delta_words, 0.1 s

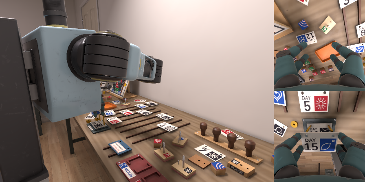R -216 266 767, 0 100 0, 52 0 -85, 85, tips 19 -50 131, 19 51 131, -19 51 131, -19 -51 131. L -153 230 1150, 0 100 0, 14 0 -99, 58, tips 19 37 131, 19 -37 131, -19 -37 131, -19 37 131. Base. Camera 357, -1 22 98, 100 4 0

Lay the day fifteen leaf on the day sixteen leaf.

R right 4 down 4 away 3 close 15t500507501i500489501m500490501r500511501 L right 0 open 1t500500500i500500500m500500500r500500500 B500500500
